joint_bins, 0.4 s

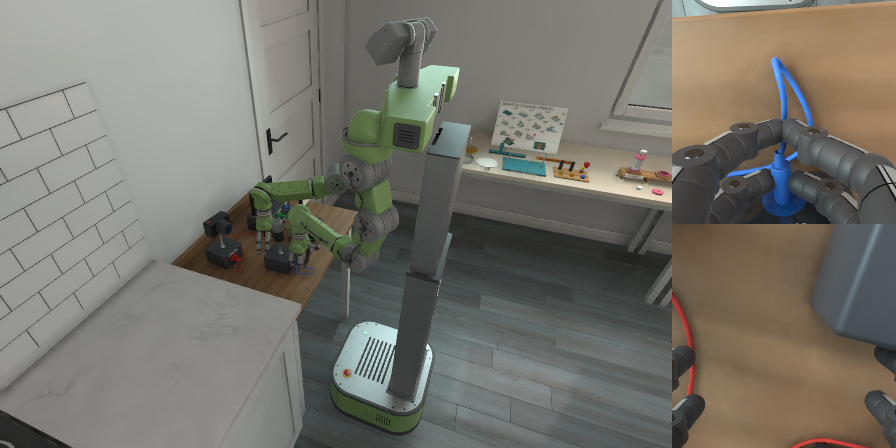R joints -23 38 -2 49 153 99 63, 576 31 45, 2 6 -100, -34 94 5, 114, tips 18 -64 147, 18 66 146, -18 63 147, -18 -63 147. L joints -22 -18 25 91 140 116 70, 383 81 36, 5 0 -100, 6 100 0, 0, tips 19 4 147, 18 -6 147, -18 -12 145, -18 11 145. Torso joints 821. Base. Camera -211 1103 1111, 31 -74 -60, -92 -39 0

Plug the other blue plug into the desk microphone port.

128 128 128 128 128 128 128 228 128 128 128 128 127 128 128 128 128 128 128 128 128 128 128 128 128 128 128 130 128 172 138 128 77 143 128 82 141 128 173 141 128 128 128 128
